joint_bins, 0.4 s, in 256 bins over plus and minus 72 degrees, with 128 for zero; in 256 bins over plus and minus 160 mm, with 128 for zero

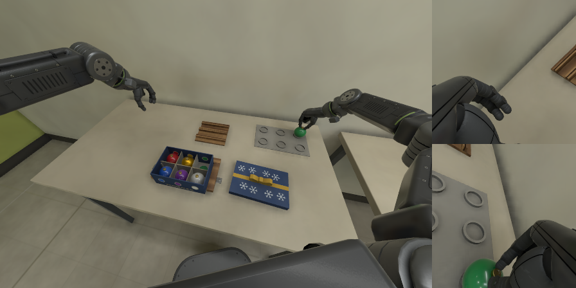R joints 93 67 -113 54 136 -51 -60, 565 -518 67, 0 0 -100, 87 50 0, 3, tips 12 27 105, 13 50 106, 5 37 63, -8 34 55, -18 32 50. L joints 111 38 -108 82 97 -52 17, 637 151 222, 0 0 -100, -89 46 0, 38, tips 13 -14 104, 20 -64 105, 5 -64 105, -8 -34 56, -18 -33 50. Torso joints 619. Base. Camera 130 -15 527, 65 -12 -75, -18 -98 0

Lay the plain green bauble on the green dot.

132 129 128 130 125 126 131 0 129 133 126 128 123 126 128 128 126 128 128 126 128 128 127 128 128 128 128 128 128 128 121 128 128 128 128 128 128 128 128 128 128 128 128 128 128 128 128 128 128 128
